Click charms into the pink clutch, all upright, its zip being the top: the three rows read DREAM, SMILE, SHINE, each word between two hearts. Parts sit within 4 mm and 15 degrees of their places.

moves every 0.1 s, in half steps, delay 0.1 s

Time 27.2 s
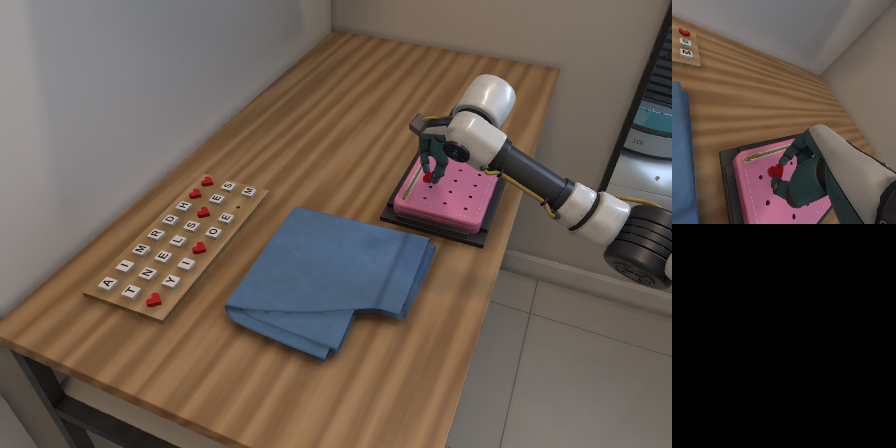C541 R542655464499600501467499594009t515530624i515563625m506545562r490543556l478542551e610638395

hold
hold
hold
hold
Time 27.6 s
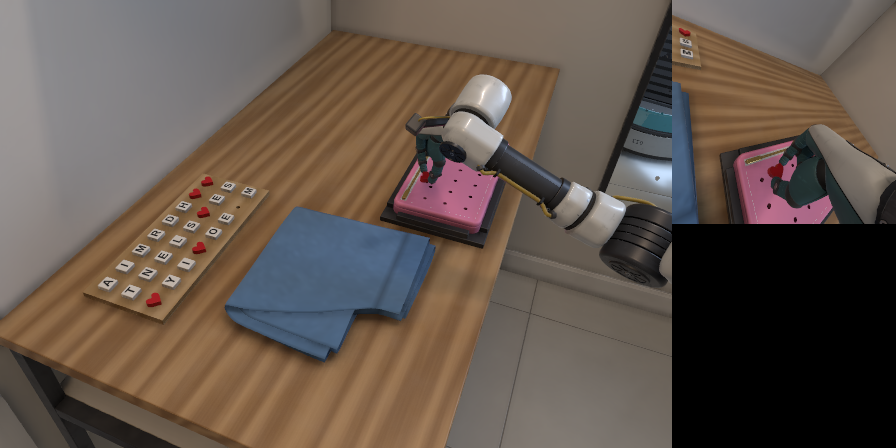C541 R542655464500600501467499594009t515530624i515563625m506545562r490543556l478542551e610638395

hold
hold
hold
R500518493
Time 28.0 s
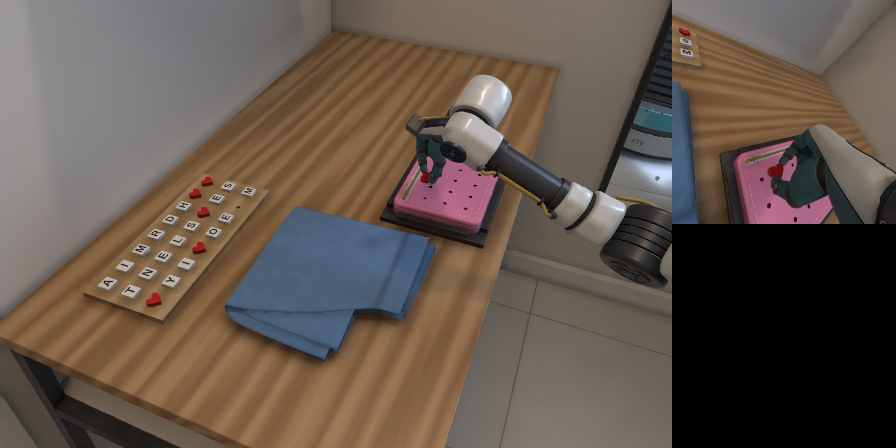C541 R542655464500600501467499594009t515530624i515563625m506545562r490543556l478542551e610638395

R499538492501500498500
R499540492
R501522496
R502508497
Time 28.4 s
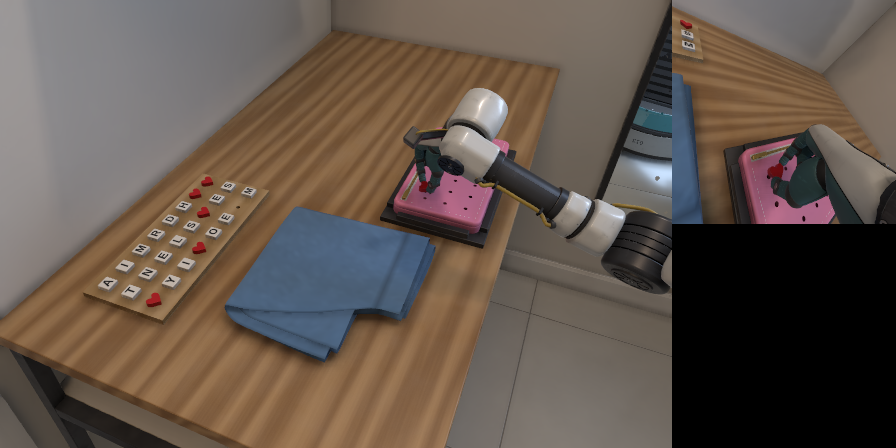C541 R541661464501600502467499594009t515530624i515563625m506545562r490543556l478542551e611640394

R502502497
hold
hold
hold
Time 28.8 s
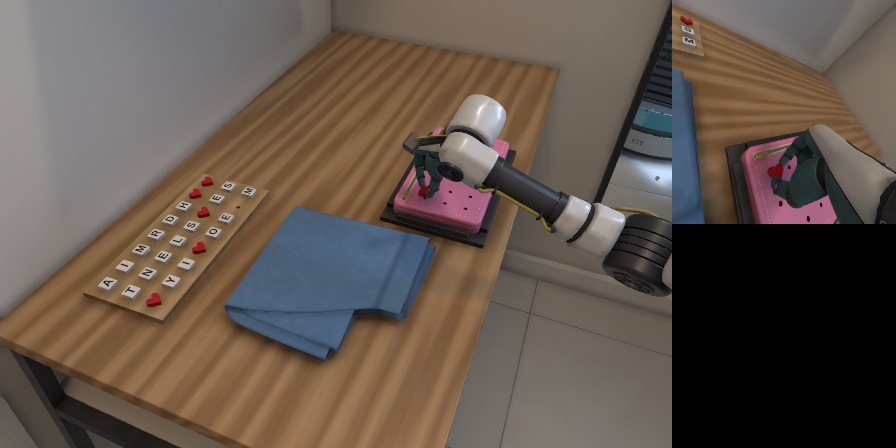C541 R541663464501600502467499594009t515530624i515563625m506545562r490543556l478542551e611641394

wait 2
R504498498
R504500498
R504504498
R502506497
R502506497
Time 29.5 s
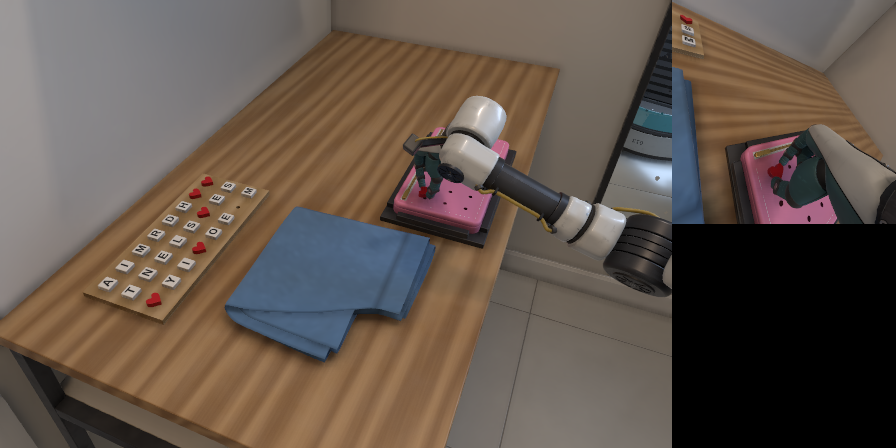C541 R542663464501600502467499594009t515530624i515563625m506545562r490543556l478542551e612641394

R502504497
hold
R502498497
hold
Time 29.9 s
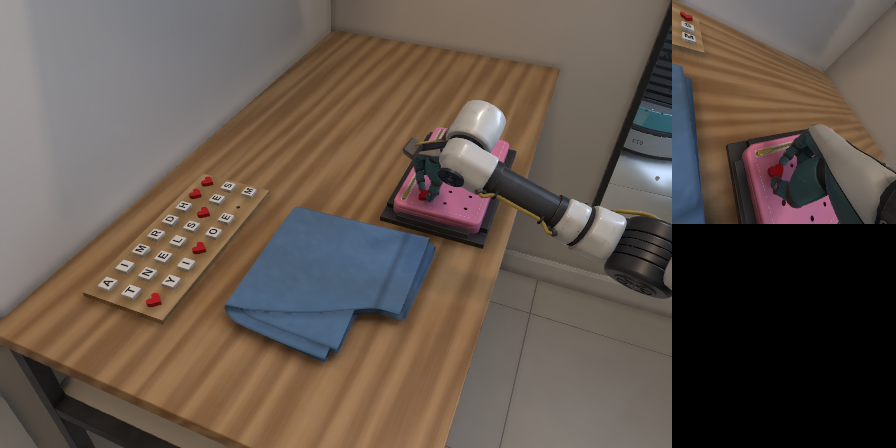C541 R542665464501600502467499594009t515530624i515563625m506545562r490543556l478542551e612642393

hold
Rt501504499i501496499
Rt500499500i500499500
Rt500498500i500502500
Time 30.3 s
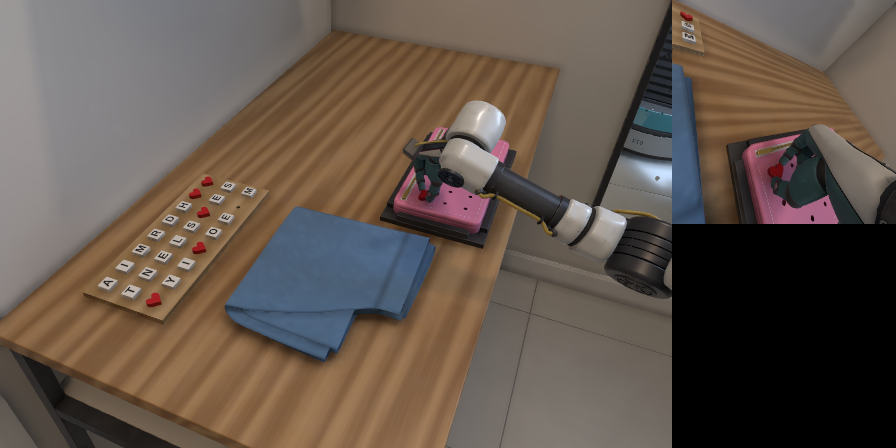C541 R542665464501600502467499594010t516529624i515563625m506545562r490543556l478542551e612642393

R501496498t500496500i500504500
Rt500496500i500504500
Ri500504500m500500501r500500501l500500501
Rm500499506r500500503l501498503
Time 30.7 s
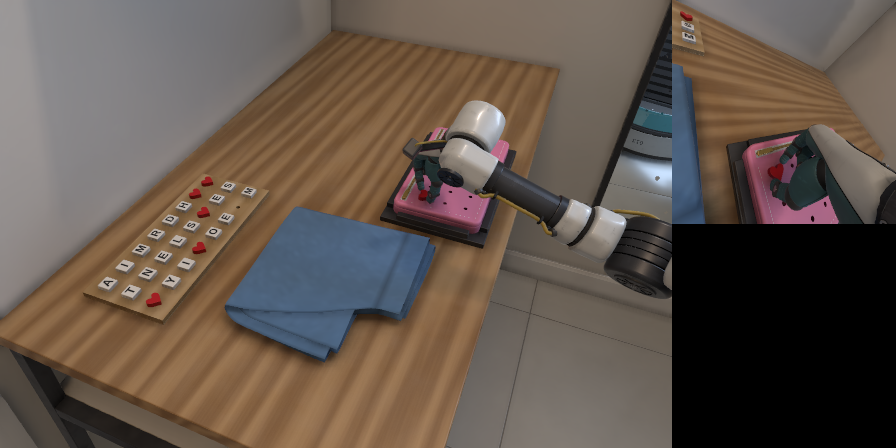C541 R541665464501600502467499594016t515525624i515568625m506545562r490543556l478542551e612642393

Rr500499504l501498506
R502488497i500501500m500500506r500498507l500499503
R502476497m500500503r500500504l501498503
R505470489m500500502r500501503l501498503
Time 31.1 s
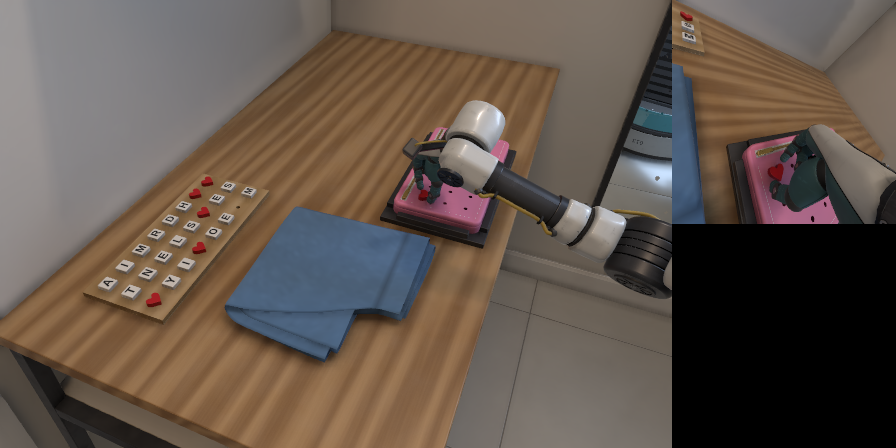C541 R542665464501600502467499594017t515524624i515570625m506544568r490541561l478540555e612642393

R513476475499500502500m500500502r500500502
R518488466m500500502r500500502
R516496467m500500502l500500501
R511502475m500500502r500499501l500501501
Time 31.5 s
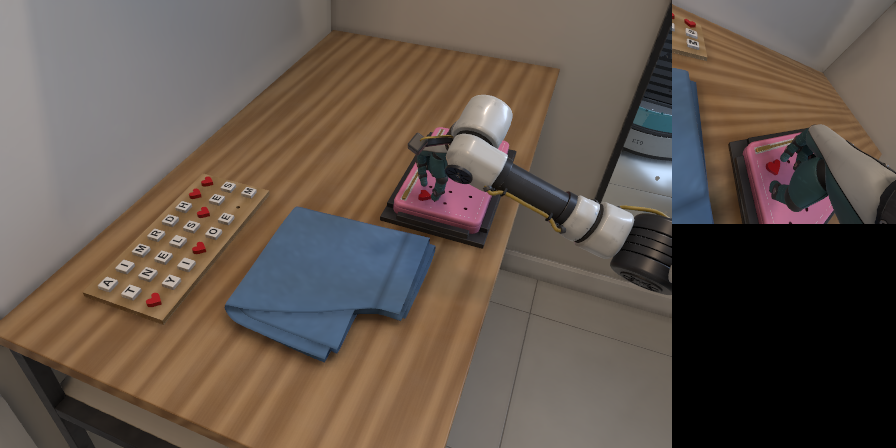C541 R543661460500600501467499594018t515524624i515570625m506544571r490541564l479538558e616642395

R505500486m500500502r500499501
Rm500500502
hold
hold
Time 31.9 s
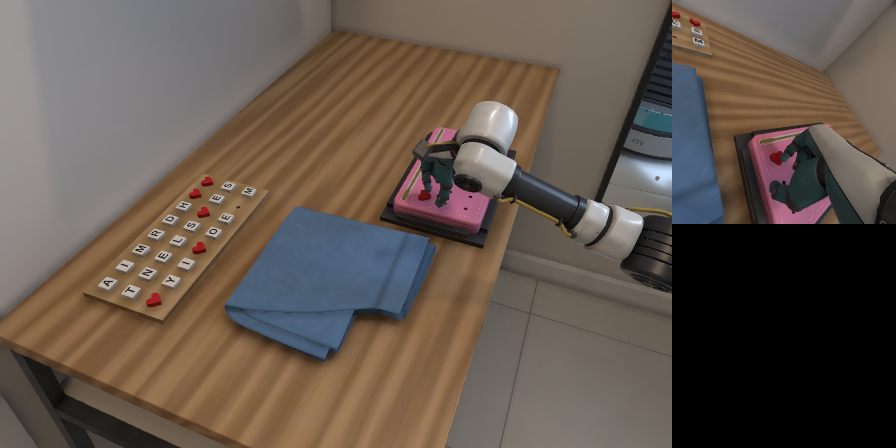C541 R544662457500600501467499594018t515524624i515570625m507543574r490540566l479539559e619643395

R502510497
R502524497
R502532497
R502536497
R502538497
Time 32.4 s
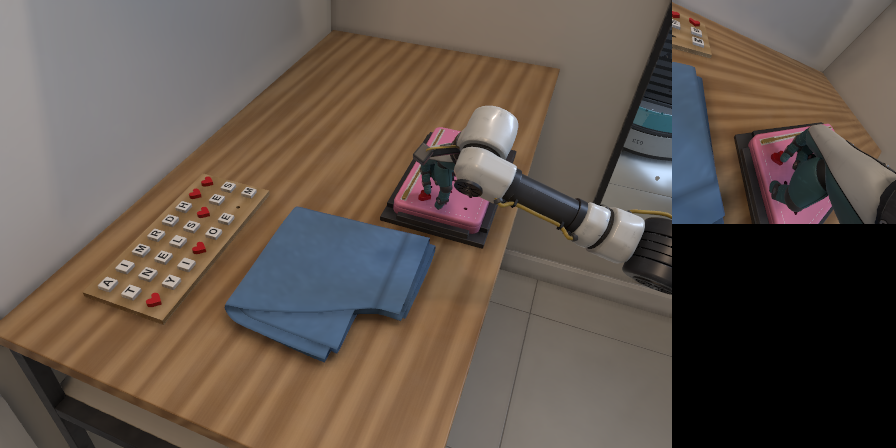C541 R544663457499600503467497594017t515524624i515569625m507543574r490540566l479539559e620644395

hold
hold
R504500495
R500470493i500502502
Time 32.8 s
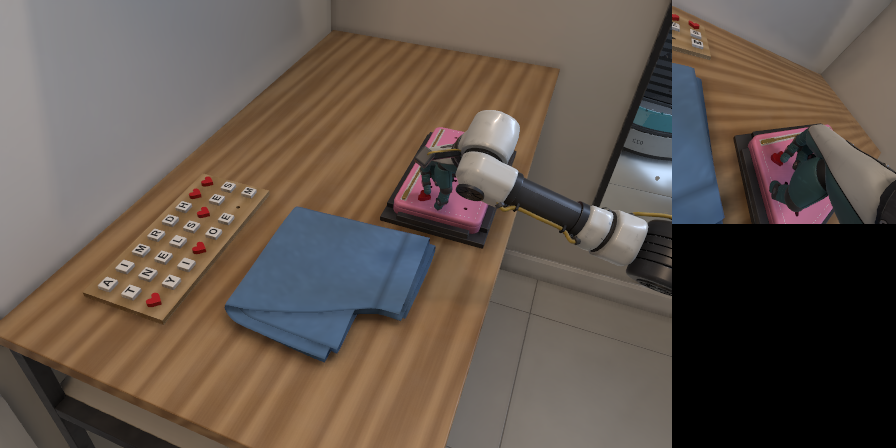C541 R544664458498600505467495594017t515524624i515568624m507543574r490540566l479539559e620644395

R490454493495494496500i499501501
R475448489498488499500
R459460482500482500500i500499499
R445474480500476500500
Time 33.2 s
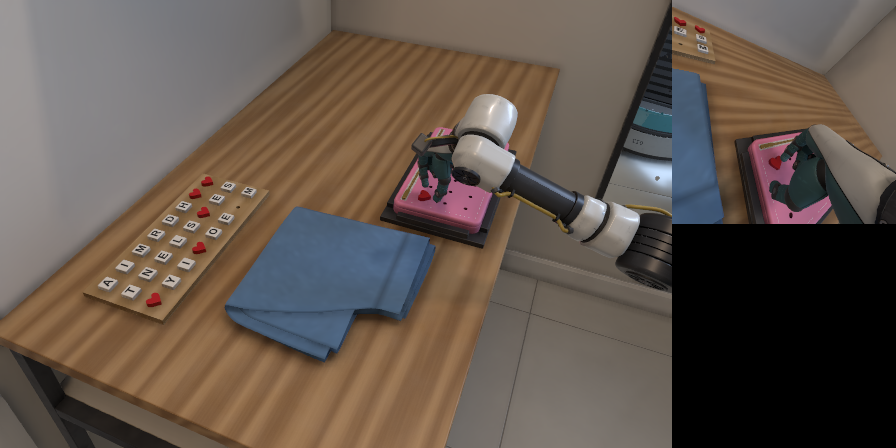C541 R542658457500600501463499593018t515524624i515571626m507543574r490540566l479539559e616642395

R433486480500472500500
R425494480500468500500
R421496476500468500500
R422496478500468500500
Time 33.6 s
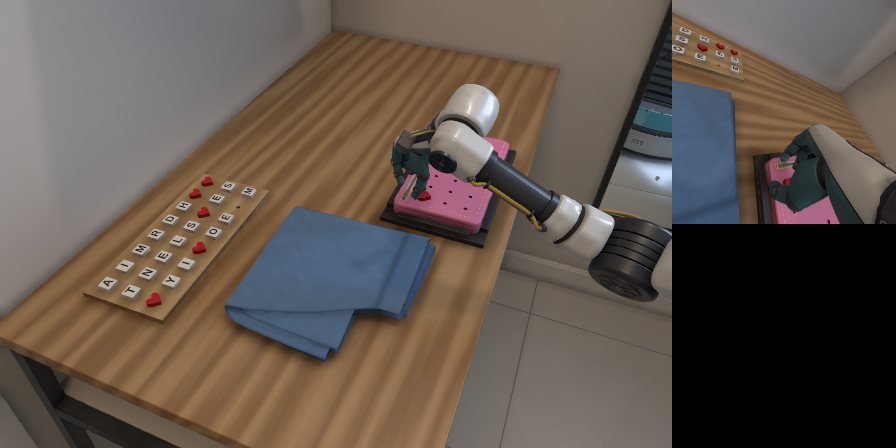C541 R529655453500600501447499585017t515524624i515570625m507543574r490540566l479539559e603640390

R427494478502470501500
R437494481502472501500
R452496485500478503500
R464496488500484503500
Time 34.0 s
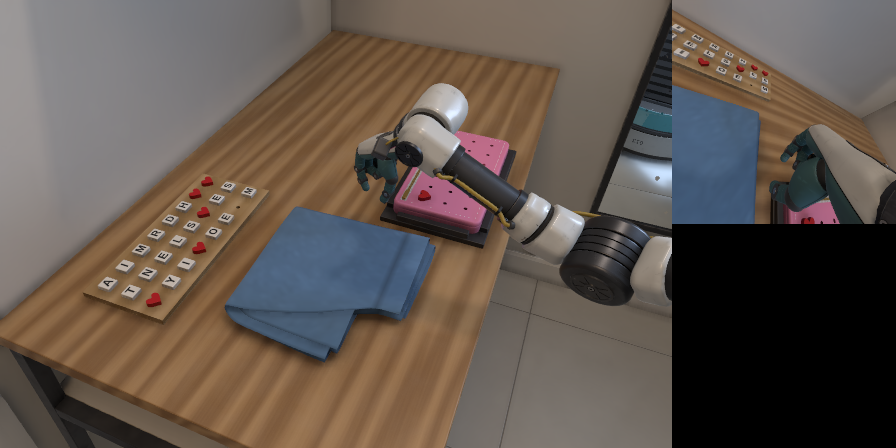C541 R514655450500600501431499572017t515524624i515570625m507543574r490540566l479539559e590634384

R482496491
hold
R502496497500500500500
R504496498
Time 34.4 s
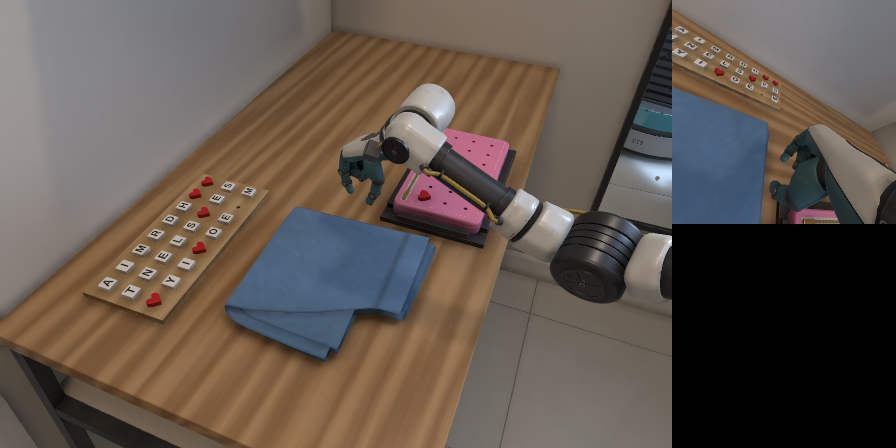C541 R509655448499600501426499567017t515524624i515570625m507543574r490540566l479539559e586631382

hold
B501498502
B506491508
B513481516
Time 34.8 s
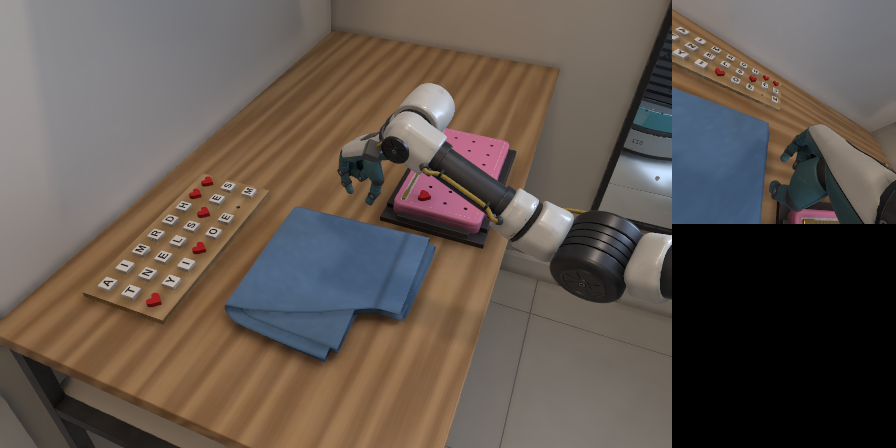C541 R508654448499600501425499566017t515524624i515570625m507543574r490540566l479539559e585631383

B521471524
B527462531
B532455537
B535450541
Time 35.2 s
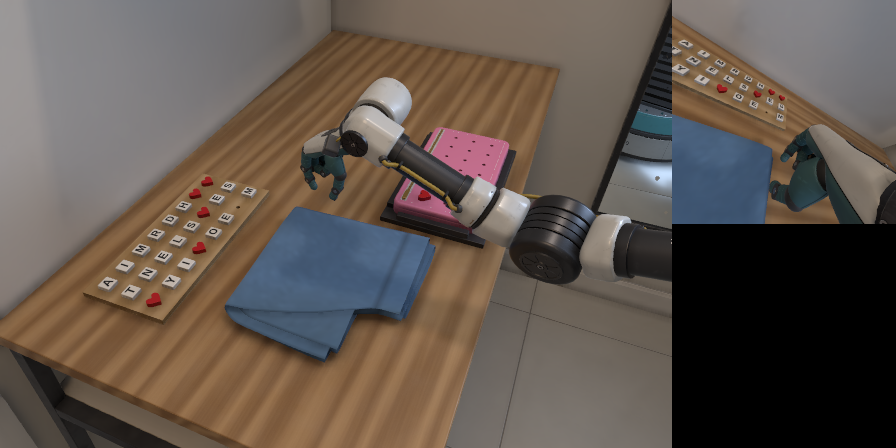C541 R489655452499600500420499560017t515524624i515570625m507543574r490540566l479539559e573631391

B538448544
B539447546
B538449544
B536451542
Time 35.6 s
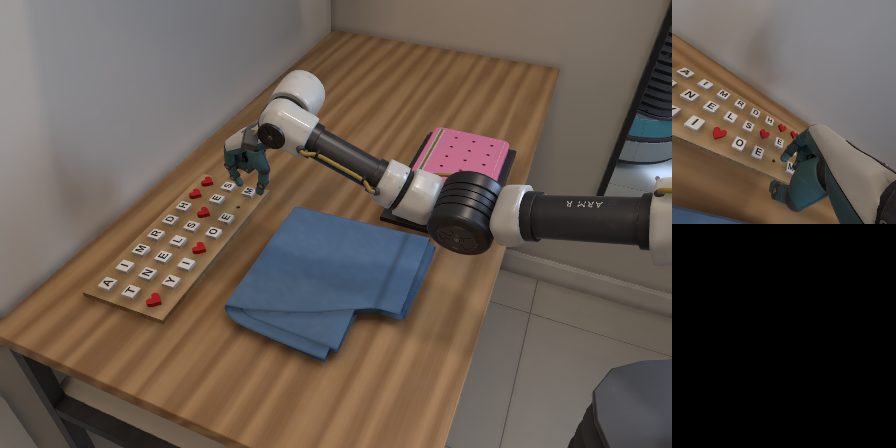C541 R454655455499600500413499549017t515524624i515570625m507543574r490540566l479539559e547631405

B533455538
B528461533
B521470526
B515479518
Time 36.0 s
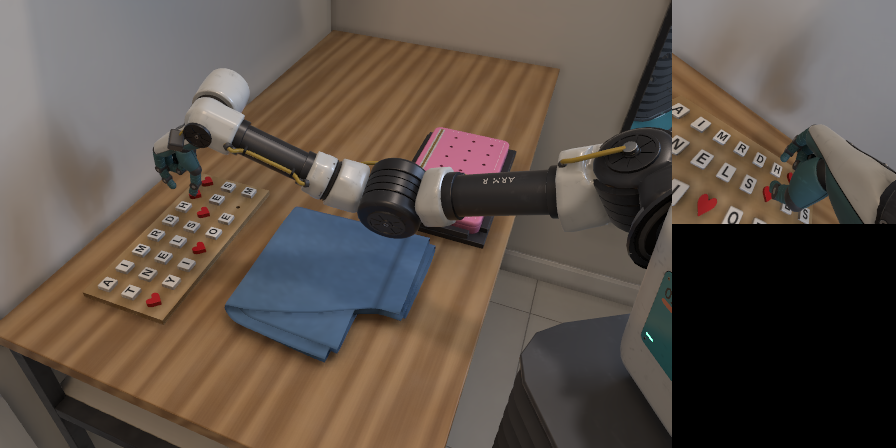C541 R423656453499600500408499539017t515524624i515570625m507543574r490540566l479539559e518632415

B508488510
hold
hold
hold
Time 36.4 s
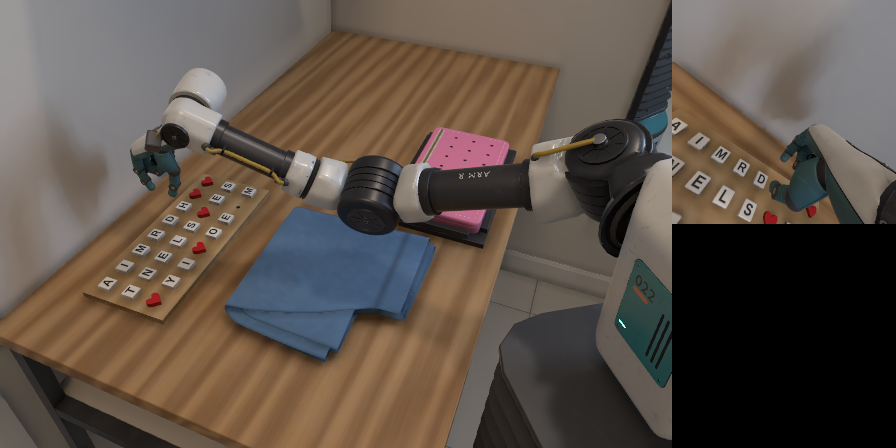C541 R419655452499600500407499537017t515524624i515570625m507543574r490540566l479539559e514632416

hold
hold
hold
hold
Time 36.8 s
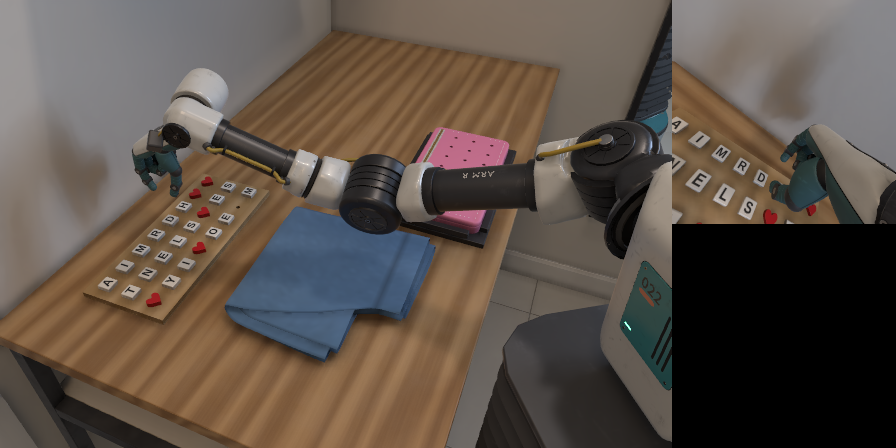C541 R419655452499600500407499537017t515524624i515570625m507543574r490540566l479539559e514631416

hold
hold
hold
hold
R503516500
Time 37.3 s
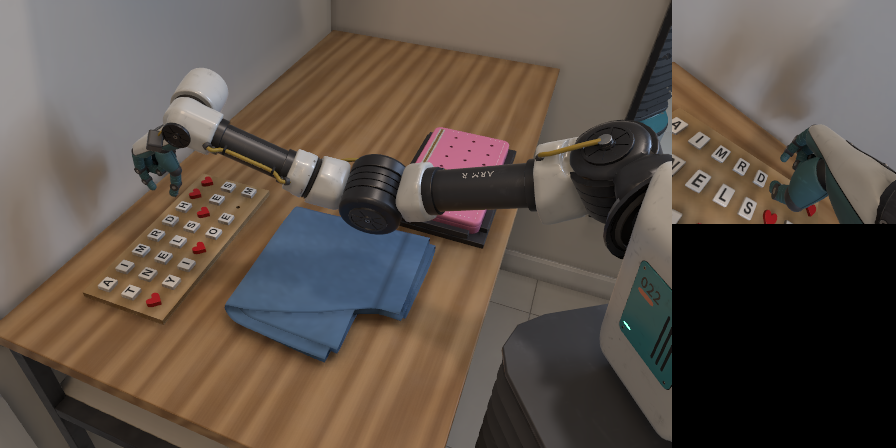C541 R419655452499600500407499537017t515524624i515570625m507543574r490540566l479539559e514631416

R503534500
R503548500
R500546500
R501548498
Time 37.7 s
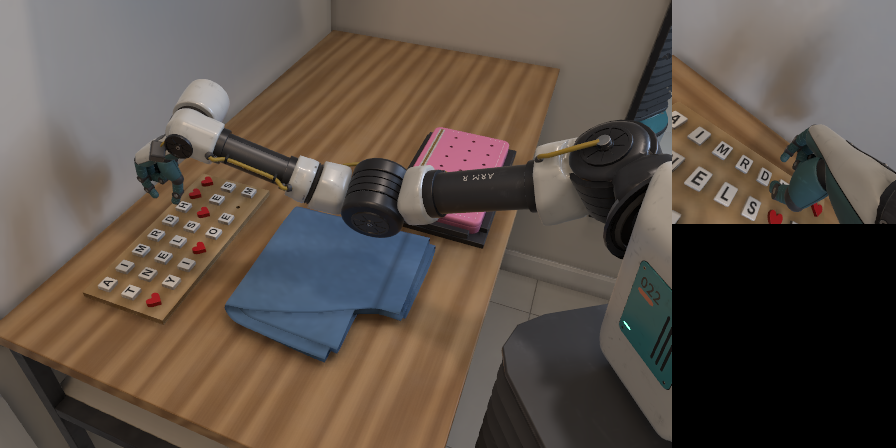C541 R419662452499600500407499537017t515524624i515570625m507543574r490540566l479539559e515634416

R503546500
R504538498
R504528498
R502516497
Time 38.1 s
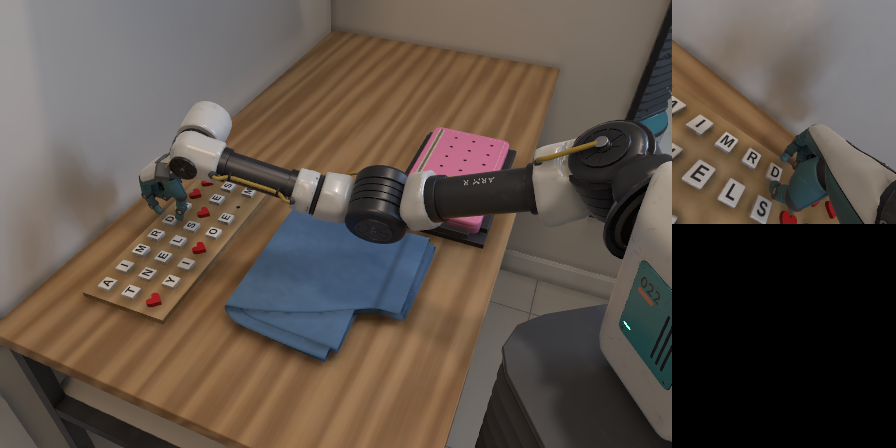C541 R419670452499600500407499537017t515524624i515570625m507543574r490540566l479539559e516636415

R504506498
hold
hold
hold
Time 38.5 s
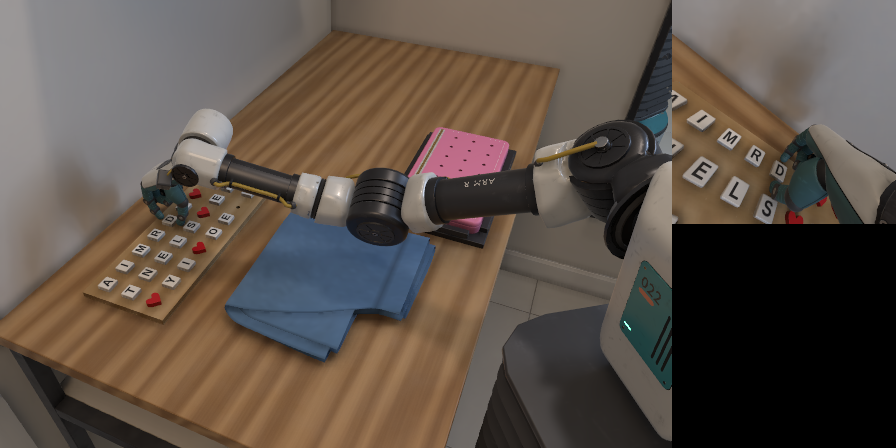C541 R419673452499600500407499537017t515524624i515570625m507543574r490540566l479539559e517637415

R501498498t500503500i500496500
hold
Rt500504500
Rt500504500i500496500
Rt500504500
